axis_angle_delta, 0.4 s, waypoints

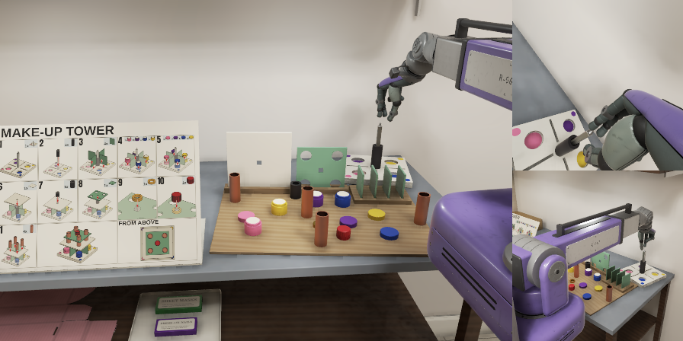R 754 -4 194, 7 -2 -100, 97 24 6, 19, tips 15 30 122, 24 65 123, 6 64 123, -8 31 78, -18 32 70. Base. Camera -376 524 538, 91 -13 -39, -14 -99 -1

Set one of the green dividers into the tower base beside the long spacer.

position: -7.1 0.0 0.0; rotation: -0.13 -0.12 0.99 32.4; gripper: 1.3; thumb: 0.0 0.3 -0.1; index: 0.0 -0.3 0.0; middle: 0.0 -0.2 0.0; ring: 0.0 0.0 0.0; little: 0.0 0.0 0.0
base: 0.0 0.0 0.0
